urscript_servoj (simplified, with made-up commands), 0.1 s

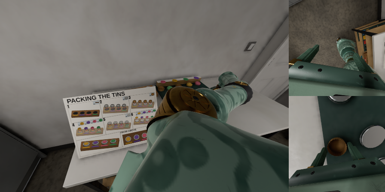R joints 110 136 -108 36 119 -92 -117, -214 -749 35, 1 0 -100, 70 -71 1, 67. L joints 163 59 -137 119 158 -110 81, 360 309 330, 0 0 -100, 0 -100 0, 110. Torso joints 367. Base. Head -70 39. Camera 85 -81 535, 27 -73 -63, -94 -34 0
right: servoj([1.9169, 2.3789, -1.8833, 0.6201, 2.0698, -1.6115, -2.0338])
right: rq_move(99)
left: servoj([2.8478, 1.0359, -2.3918, 2.0754, 2.7580, -1.9129, 1.4218])
left: rq_move(0)
set_torso([0.367])
set_base([0.000, 0.000, 0.0000])
set_head([-1.2197, 0.6810])

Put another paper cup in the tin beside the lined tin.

right: servoj([1.9217, 2.3759, -1.8859, 0.6127, 2.0663, -1.6084, -2.0378])
set_base([0.000, 0.000, 0.0002])
set_head([-1.2176, 0.6809])
